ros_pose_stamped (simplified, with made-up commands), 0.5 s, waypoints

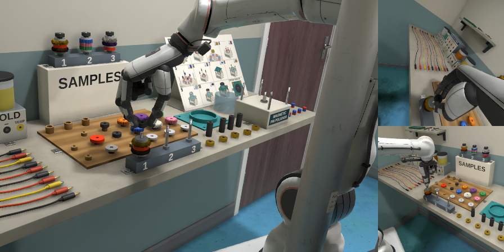R 453 197 126, 0 1 -100, 40 92 1, 17, tips 21 46 176, 33 85 178, 9 84 177, -14 60 80, -31 59 72. Base. Camera -359 558 463, 80 -49 -36, -49 -87 10
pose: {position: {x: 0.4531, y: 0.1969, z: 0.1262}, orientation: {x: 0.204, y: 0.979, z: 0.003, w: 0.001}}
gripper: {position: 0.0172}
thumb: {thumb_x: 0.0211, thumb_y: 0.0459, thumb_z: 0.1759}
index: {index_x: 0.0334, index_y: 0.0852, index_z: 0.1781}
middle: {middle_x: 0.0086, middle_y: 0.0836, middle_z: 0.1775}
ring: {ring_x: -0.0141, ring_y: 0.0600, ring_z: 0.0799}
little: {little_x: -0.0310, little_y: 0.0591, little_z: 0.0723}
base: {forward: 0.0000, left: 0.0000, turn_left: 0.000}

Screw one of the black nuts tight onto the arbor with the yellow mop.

pose: {position: {x: 0.4510, y: 0.1949, z: 0.1190}, orientation: {x: 0.201, y: 0.979, z: -0.003, w: -0.004}}
gripper: {position: 0.0026}
thumb: {thumb_x: 0.0225, thumb_y: 0.0586, thumb_z: 0.1726}
index: {index_x: 0.0320, index_y: 0.0782, index_z: 0.1760}
middle: {middle_x: 0.0084, middle_y: 0.0769, middle_z: 0.1747}
ring: {ring_x: -0.0141, ring_y: 0.0597, ring_z: 0.0799}
little: {little_x: -0.0305, little_y: 0.0591, little_z: 0.0722}
base: {forward: 0.0001, left: -0.0001, turn_left: 0.000}
